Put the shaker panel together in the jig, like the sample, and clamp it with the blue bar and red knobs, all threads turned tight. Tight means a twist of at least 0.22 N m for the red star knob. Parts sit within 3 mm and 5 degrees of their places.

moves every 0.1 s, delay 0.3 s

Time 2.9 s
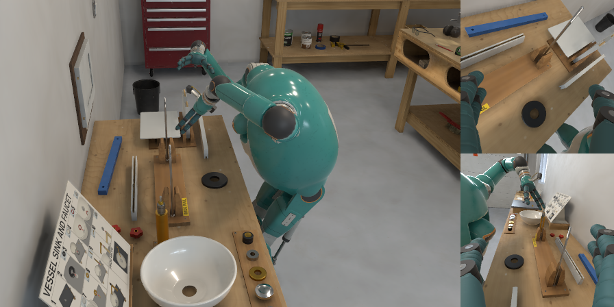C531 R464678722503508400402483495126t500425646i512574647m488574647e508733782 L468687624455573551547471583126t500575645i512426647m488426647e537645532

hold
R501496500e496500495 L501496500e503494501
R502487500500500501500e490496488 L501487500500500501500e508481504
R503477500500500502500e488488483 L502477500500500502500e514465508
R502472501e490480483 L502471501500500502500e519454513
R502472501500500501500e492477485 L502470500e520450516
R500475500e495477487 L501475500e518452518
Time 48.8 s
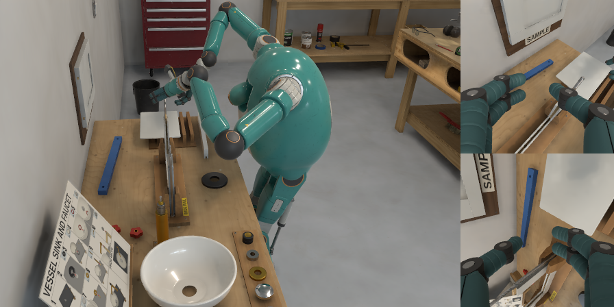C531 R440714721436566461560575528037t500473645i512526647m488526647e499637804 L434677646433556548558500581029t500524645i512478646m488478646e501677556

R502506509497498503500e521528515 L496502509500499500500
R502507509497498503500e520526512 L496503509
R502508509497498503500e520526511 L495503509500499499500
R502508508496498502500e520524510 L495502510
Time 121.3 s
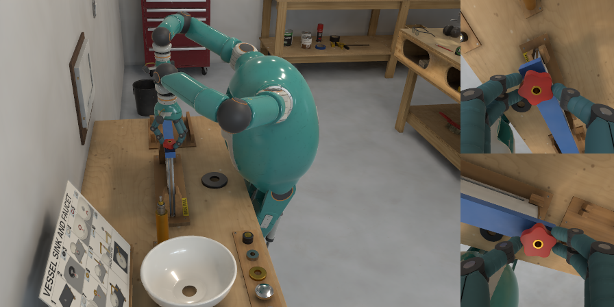C531 R437688672501600501466500594036t500473646i512525646m488526647e448634745 L453687576500600502412499548035t500526645i512474647m488475646e505636522

R500500500500559499500t500511497i500492498m500489497 L500500500500560501500
R500500500500560500500t500512497i500491498e504490499 L501500500500560501500i500513497m500510497e498503500
R500500499500560500500t500513496m500488497 L501500500500560500500
R500500499500560500500i500491498 L500500500500559500500
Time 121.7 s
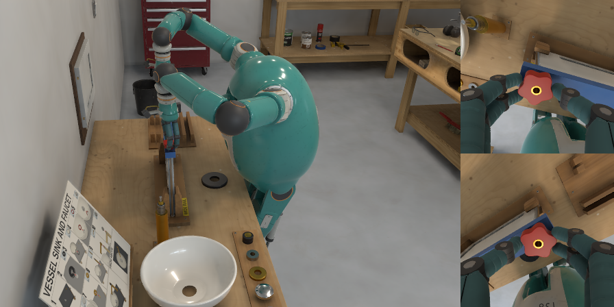C531 R436688672501600501551499586035t500473645i512525646m488526647e450630745 L454687577501600501480499598035t500526645i512474646m488475646e504639522

R500500499500560500500 L500500500500559500500
R501500499500560500500e505489499 L501500500500560500500e499503500
R501500499500559500500 L500500500500561500500
R501500499500559500500 L500500500500560500500
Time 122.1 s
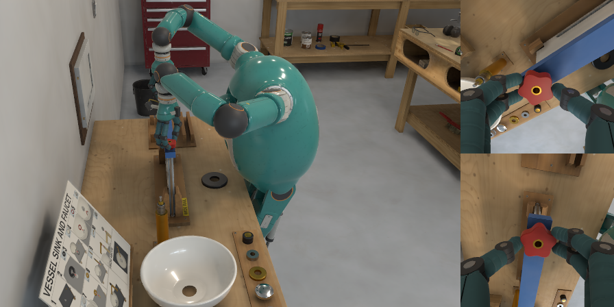C531 R436688672500600501599499516035t500474645i512525646m488526647e451626745 L454687576500600499563500578035t500526645i512474647m488475646e503641522

R500500499500560500500t500506498i500496499m500494499 L500500499500560499500t500493498i500506499m500505499
R500500499499560500500t500501500i500501500m500501500e505489498 L500500499500560499500t500499500i500499500m500500501e500504499
R500500499500550500500t500499500i500502500m500502500 L500500500500550500500t500501500i500499500m500498500
R500500499500532500500t500498500i500503500m500503500 L501500500500532500500t500502500i500497500m500497500
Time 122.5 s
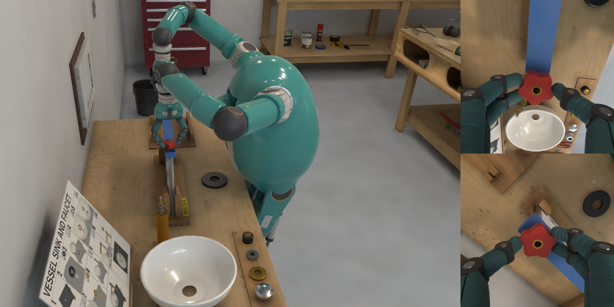C531 R437688673500600501576500434035t500473645i512524646m488526647e453622745 L454687576499600498600501501035t500526645i512474647m488475646e502643522

R500500499500502500500t500497500i500504500m500504500 L500501500500503500500t500504500i500497500m500496500
R500500500500469500500t500497500i500505500m500504500 L500500500500469500500t500504500i500496500m500497500
R500500501500447500500t500497500m500503500 L500500501500447500500m500497500
R499500501500440500500t500497500e496508502 L500500501500440500500t500502500i500499500e501493501
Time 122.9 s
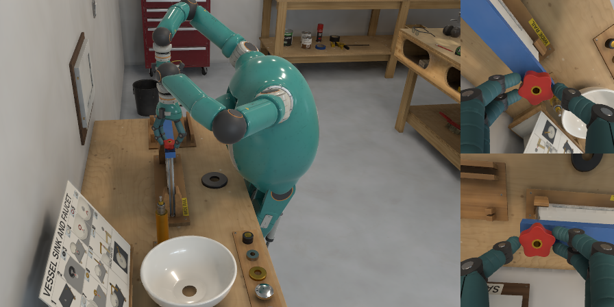C531 R437688672500600501525501403041t500470646i512527646m488528647e454620744 L454687576499600499583500445040t500529645i512471647m488472647e502644521

R499500500500439500500t500499500 L500500501500439500500m500498500
R500500499500439500500 L500500500501439500500
R500500499500439500500 L500500500501439500500
R500500500500440500500e497508501 L500500500500439500500e503492501
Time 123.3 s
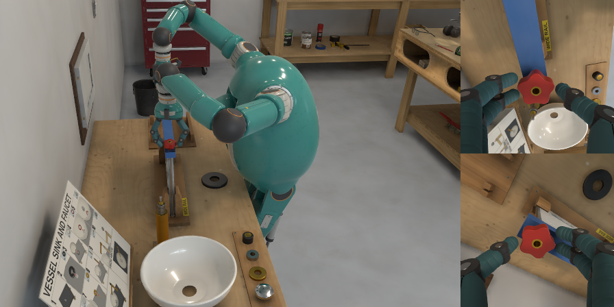C531 R436688672500600501585500447048t500466646i512531646m488531647e453624745 L454688576500600498599500516046t500532645i512468647m488469647e502642522

R500500500500440500500 L499500501500439500500
R501500500499439500500 L499499501500440500500
R501501500500439500500 L499501500500440499500t500501500
R500500500500439501500e497507500 L499500500500439500500
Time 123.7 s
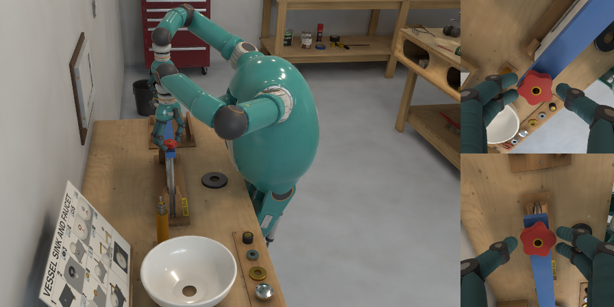C531 R436688672501600501595499532048t500466646i512531646m488532647e451628745 L454688576500600500549500587047t500532645i512468647m488468647e504639522

R500500499500439501500 L500500500500439500500
R501500500500439500500 L500499499500439500500e505492500
R501500500500439500500 L500500499500439500500
R500500500500439500500e497507500 L499500499500439500500
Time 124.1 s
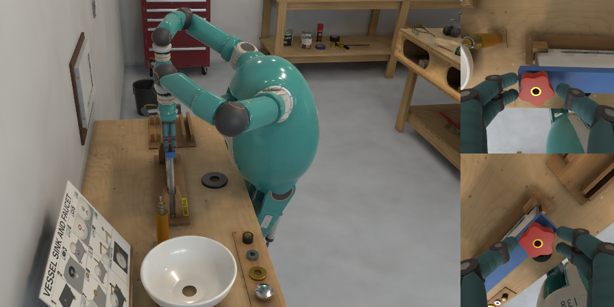C531 R437688672500600501534499594048t500466646i512531646m488532647e449632745 L453688577500600501463499593048t500533645i512468647m488468647e504638522

R500500500500439500500 L499500500500439500500
R500500500500440500500 L500500499500440500500
R500500501500440500500 L500500499500440500500e503493501
R500500501500439500500e498507501 L500500499500439500500
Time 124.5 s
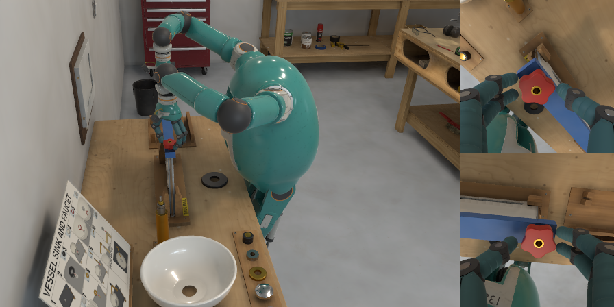C531 R437688672500600501447499585048t500466646i512531646m488532647e448635745 L453688576499600502404499529048t500533645i512468647m488468647e506635522

R500500501500439500500 L500499500500439500500
R500499500500439500500 L501499499500440500500
R500501500500440500500 L501501499500440500500
R500501500500440500500e498508500 L500500500500439500500
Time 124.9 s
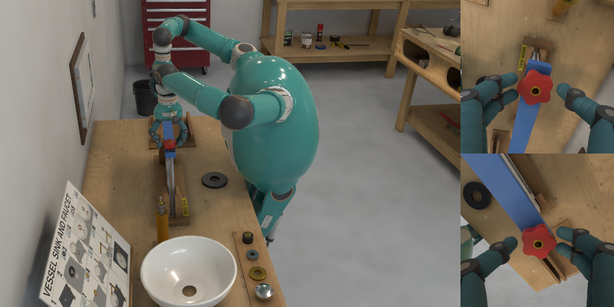C531 R437688672500600501401500512048t500466646i512531646m488532647e446639745 L453688576498600501417499444048t500533645i512468647m488468647e507633523

R500500501500439500500t500505500i500496501m500495500 L500500500500439500500t500495500i500506500m500505500
R500500501500439500500 L501500500501439500500
R499501500500453500500t500505500i500495500m500495500 L501501500501453500500i500506500m500505500e501493503
R499500499500477500500t500501500i500499500m500499500 L500500500500477500500t500496500i500501500m500504500
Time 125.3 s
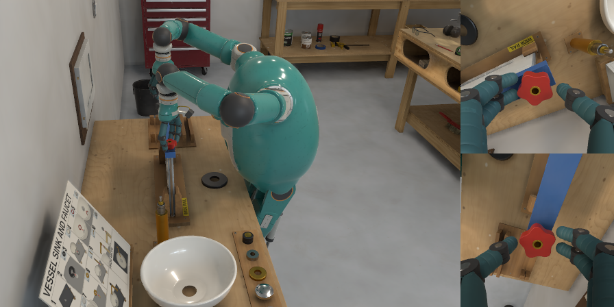C531 R437688672500600501428501431048t500467646i512531646m488532647e445643745 L453687576498600499492499400048t500533645i512468647m488468647e507631523

R500500500500493500500t500507498i500495499m500494499 Lt500494499i500506499m500504499
Rt500514496i500490497m500489497 Lt500486496i500513496m500511497
Rt500516495i500488497m500488497 L500500500500500500500t500485495i500515496m500512497
Rt500516495i500488497m500487496 Lt500485496i500515496m500512497
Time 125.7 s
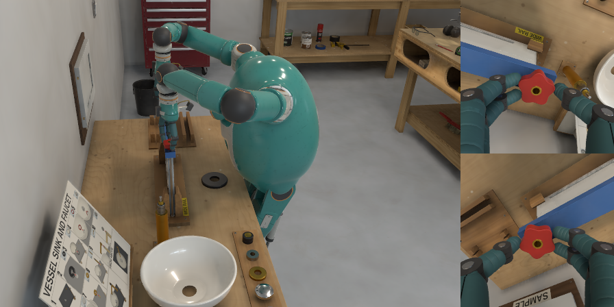C531 R437688672500600501474501403039t500471646i512527647m488527647e445646745 L454688576498600499544500410038t500528645i512472647m488473647e508629524

Rt500515496i500490498m500488497 Lt500487496i500514496m500510497
R500499500500514500500t500514496i500491498e501494501 L500499500500513500500t500488497i500512497m500509498
R500499500500537500500t500513497m500489498 L500500499500536500500t500489497i500511497m500508498
R501499499500553500500t500512497i500492498m500490498 L500500499500553500500t500490497
R500499499500558500500t500511497 L500500500500559500500m500507498
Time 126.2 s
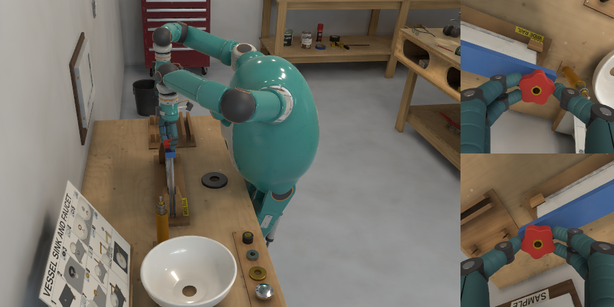C531 R437688672500600501473501404035t500473645i512525646m488526646e445645745 L454688576498600499543500410035t500526645i512474647m488475646e507630524

R500500499500559499500i500493498m500491497e504489501 L499500500500560500500t500489497m500508498
R500500499500560500500t500510497i500494498 L499500500500560500500i500512497
R500500499500560500500t500509498m500492498 L499500500500560500500
R500500499500560500500i500494499 L499500500500560500500e499503499
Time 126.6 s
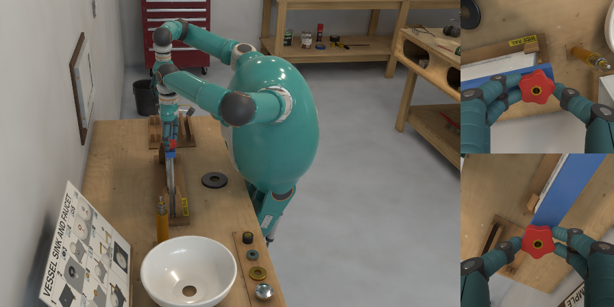C531 R437688672500600501414501449035t500473645i512525646m488526647e446641745 L453688576498600500469500405035t500527645i512474647m488475646e507632523

R500499499500560500500 L500500500500560500500
R500499499500560500500e504489500 L500500500500560500500
R500500499500560500500 L500500500500559500500
R500500499500559500500 L500500500500559501500
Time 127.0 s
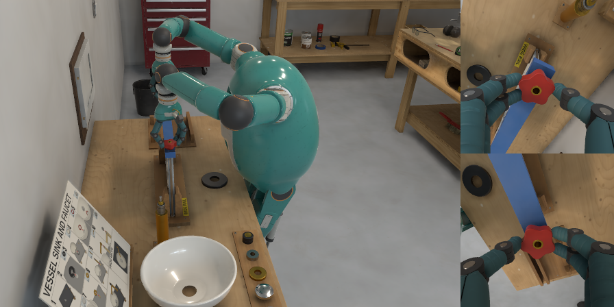C531 R437688672500600501406500534036t500473645i512525646m488526647e447638745 L453688576499600501407499464035t500526645i512473647m488475646e507634522

R500500500500560499500 L500500500500560501500
R500500500500560499500e504490501 L500500501500560500500
R500500499500560500500 L500500501500560500500e496503501
R500500499500560500500 L500500500500560500500t500487496i500513497m500509498
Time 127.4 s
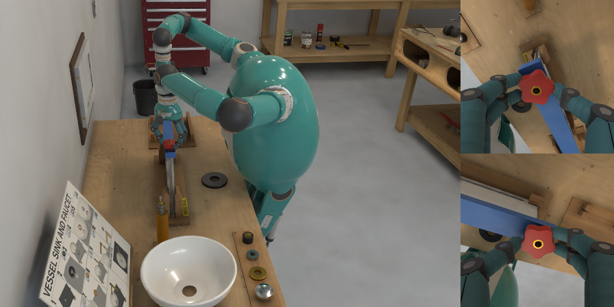C531 R437688672500600501466499594036t500473646i512526647m488527647e448634745 L453688576499600502413498548035t500526645i512474647m488475646e505637522

R500500500500559500500 L500500500500560500500
R500500500500559500500 L501500500500560500500
R500500500500560500500e504490499 L501500500500560500500e498503500
R500500500500560500500 L501500500500560500500
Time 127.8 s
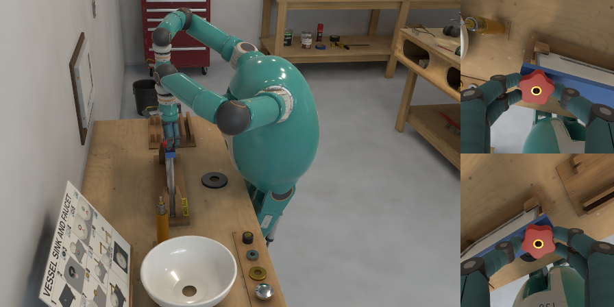C531 R437688672501600501551499586036t500473646i512526647m488527647e450630745 L454688577501600501482499598035t500526645i512474647m488475646e504639522

R500500500500560500500 L501500500500559500500
R500500499500559499500e504490499 L500500500500559500500t500488497i500512497
R501500499500560499500 L500500500500560500500
R501500500500560500500 L501500499501560500500e500502500
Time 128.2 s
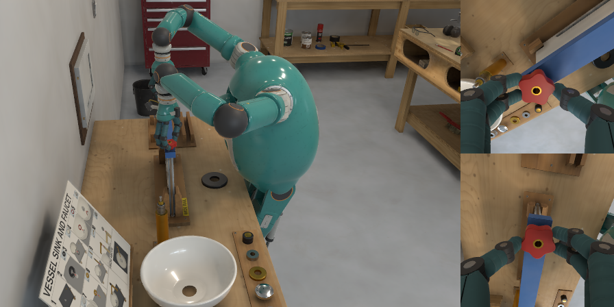C531 R436688672500600501599500516036t500473646i512526647m488527647e451627745 L454688576501600499564500577035t500526645i512474647m488475646e503641522

R501500499500560500500t500504499i500497499m500496499 L500500499501560500500t500494499i500506499m500504499
R500500499500560500500t500501500i500501500m500501500 L500500499500560500500t500500499i500501500m500501500
R500500499500549500500t500499500i500502500m500502500 L500500500500550500500t500501500i500499500m500498500
R500500500500532500500t500498500i500504500m500503500e503494499 L500500500500532500500t500502500i500497500m500497500
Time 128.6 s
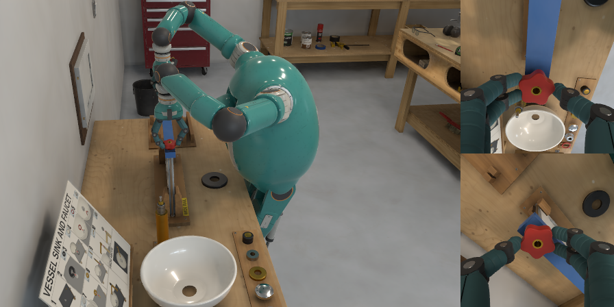C531 R437689673500600501575500434036t500473646i512525647m488526647e453622745 L454688576500600499600500500035t500526645i512474647m488475646e503643521

R501500500500503500500t500497500i500504500m500504500 L500500500500503500500t500503500i500496500m500496500
R500500500500469500500t500496500i500505500m500504500 L501500500500469500500t500505500i500496500m500495500
R499500500500447500500 L500500501500447500500t500504500e501493501
R499500500500440500500e496508501 L500500501500440500500i500499499
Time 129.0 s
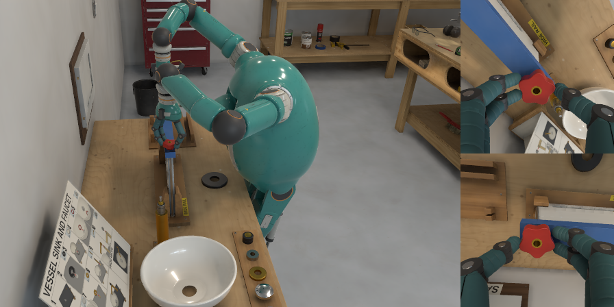C531 R437689672500600501526501403041t500470646i512528647m488528647e454620744 L454688576499600499583500444040t500529645i512471647m488472647e502645521

R500500500500439500500 L500499500500439500500
R500500500500439500500 L500499500500439500500
R500500500500439500500 L500500501500439500500
R500500500500439500500e497507501 L499500501500439500500e502493501
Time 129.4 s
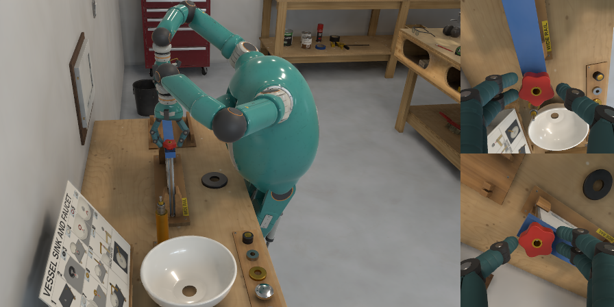C531 R436688672500600501585500447048t500467646i512532647m488532647e452624745 L454688576500600499599500515047t500533645i512468647m488468647e503642522

R500500499499440500500 L499500500500439500500
R500500499499440500500 L500500500500440500500
R500501500500439501500 L500501500500440500500
R500500500500439501500e497507500 L499500500500439500500e503493500
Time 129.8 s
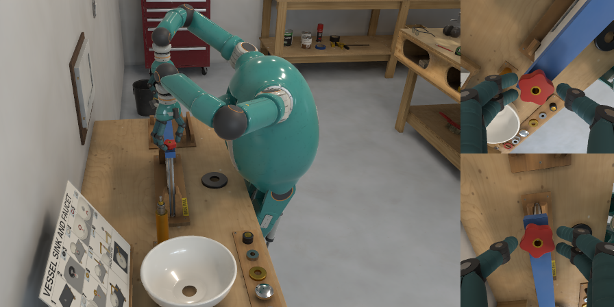C531 R437688672501600501594499533048t500467646i512532647m488532647e451628745 L454688576501600500550500587048t500533645i512468646m488468647e503640522

R501500500500439500500 L499500500500439500500
R501500500500440500500 L499500500500439500500
R500500500500439500500 L500500500500439500500
R500500500500439500500e498507500 L500499499500439500500e504493500
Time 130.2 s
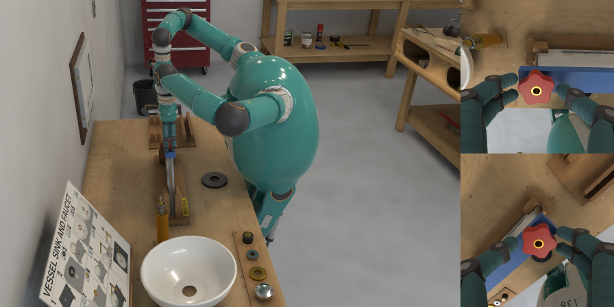C531 R437688672501600501534499594048t500467646i512532647m488532647e449632745 L453688576500600501463499593048t500533645i512468646m488468647e504637522

R500500500500439500500 L500499499500439500500
R501500500499439500500 L499500499500439500500
R501501501500439500500 L500501499500439500500
R500500501500440501500e498506501 L500500499500440500500e503493501
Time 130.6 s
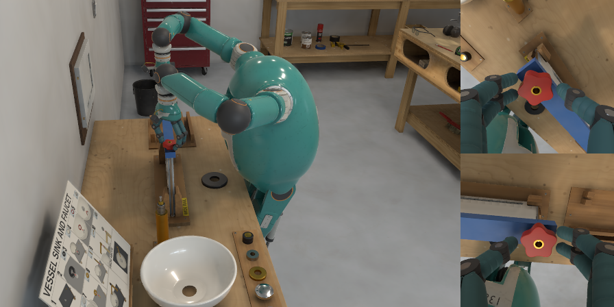C531 R437688672501600501448499585048t500467646i512532647m488532647e448636745 L453688576499600501405499530048t500533645i512468646m488468647e506635522

R500500501500439500500 L500500499500439500500
R500499501500439500500 L500500500500439500500
R500500500500439500500 L501500500500439500500
R500500500500439500500e498507500 L501500500500439500500
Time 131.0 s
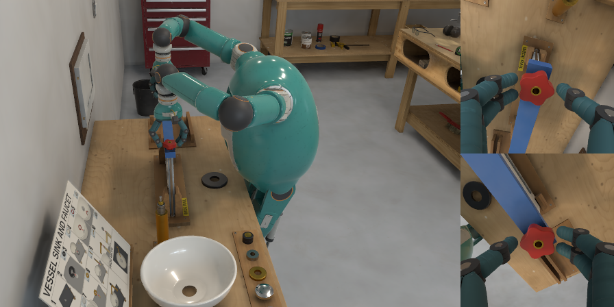C531 R437689672500600501401500513048t500467646i512532647m488532647e446639745 L453688576498600501417499444048t500533645i512468646m488468647e507633522

R500500500500439500500t500509500i500491500m500491500 L501500500500439500500t500492500i500508500m500508500
R499500501500440500500t500504499i500497499m500497499 L501500500500440500500t500497500i500502500m500502500e502493502
R499501500500453500500t500513497i500490498m500490498 L500500500500453500500t500488497i500509498m500509498
R500500500499477500500t500503499i500498499m500498499 L500499500500476500500t500495500i500505500m500501500
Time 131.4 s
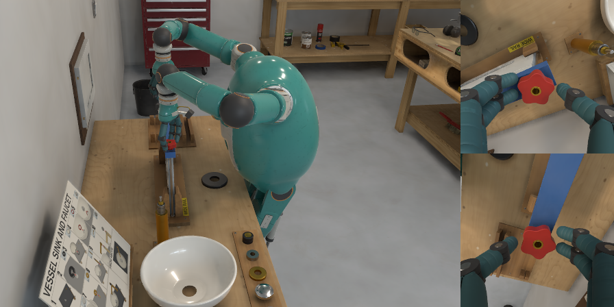C531 R437688672500600501429501430048t500467646i512532647m488531647e445643745 L453688576498600500492499400047t500533645i512468646m488468647e507631523

R500501500500494500500t500513496i500490498m500490498 Lt500499500i500501500m500501500
Rt500523491i500483495m500483495 Lt500489497i500509498m500508498
Rt500528488i500478493m500478493 Lt500478492i500518495m500517495
R500500499500513500500 L500501500500514500500t500473489i500522493m500521493
